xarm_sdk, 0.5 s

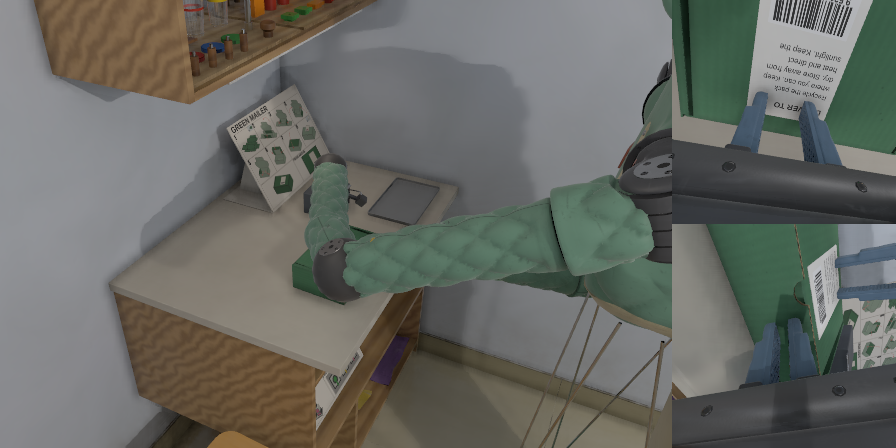R 684 -118 57, 91 1 -42, 42 0 91, 10. L 822 -111 90, 0 0 -100, -1 100 0, 32. Base. Camera 151 1107 1048, 40 -74 -55, -88 -48 1
right.set_servo_cartesian([683.9, -117.8, 56.6, 115.1, -0.3, 90.2])
right.set_gripper_position(78)
left.set_servo_cartesian([822.0, -111.3, 89.7, -180.0, 0.1, -179.5])
left.set_gripper_position(247)
base.move(0.0, 0.0, 0.0)

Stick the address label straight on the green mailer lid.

right.set_servo_cartesian([686.1, -117.8, 56.2, 115.1, -0.3, 90.2])
left.set_servo_cartesian([769.0, -111.7, 83.4, -179.9, -0.3, -179.6])
